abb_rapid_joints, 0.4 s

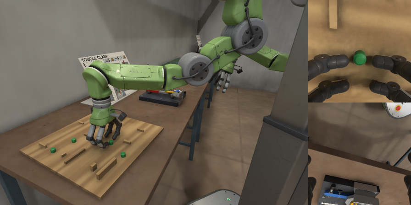R joints -5 -49 65 93 156 122 -8, 370 -97 111, 15 31 -94, -91 42 0, 126, tips 18 -74 147, 18 74 147, -18 74 147, -18 -74 147. L joints 71 -20 63 50 38 -114 -82, 207 568 14, 0 0 -100, -67 74 0, 26, tips 19 21 131, 18 -21 131, -18 -21 131, -18 21 131. Torso joints 796. Base. Camera -330 617 391, 84 -38 -39, -40 -91 1
T_ROB_R: MoveAbsJ [-4.9,-49.4,65.4,93.3,155.7,121.7,-8.1], vmax, fine, tool0;
T_ROB_R: g_MoveTo 126.1;
T_ROB_R: Set_thumb [18.4,-73.8,146.7];
T_ROB_R: Set_index [18.4,73.6,146.7];
T_ROB_R: Set_middle [-18.4,73.6,146.7];
T_ROB_R: Set_ring [-18.4,-73.7,146.7];
T_ROB_L: MoveAbsJ [71.3,-19.8,63.0,49.8,37.8,-114.0,-81.6], vmax, fine, tool0;
T_ROB_L: g_MoveTo 25.8;
T_ROB_L: Set_thumb [18.6,21.2,130.9];
T_ROB_L: Set_index [18.4,-20.7,130.5];
T_ROB_L: Set_middle [-18.4,-20.8,130.6];
T_ROB_L: Set_ring [-18.4,21.0,130.7];
Set_torso [795.9];
Set_base [0.0,0.0,0.0];

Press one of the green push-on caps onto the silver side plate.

T_ROB_L: MoveAbsJ [71.3,-19.9,63.0,49.9,37.8,-114.0,-81.6], vmax, fine, tool0;
T_ROB_L: g_MoveTo 14.4;
T_ROB_L: Set_thumb [18.6,15.2,130.9];
T_ROB_L: Set_index [18.4,-15.7,130.5];
T_ROB_L: Set_middle [-18.4,-15.8,130.6];
T_ROB_L: Set_ring [-18.4,15.9,130.7];
Set_base [-0.1,0.0,0.0];
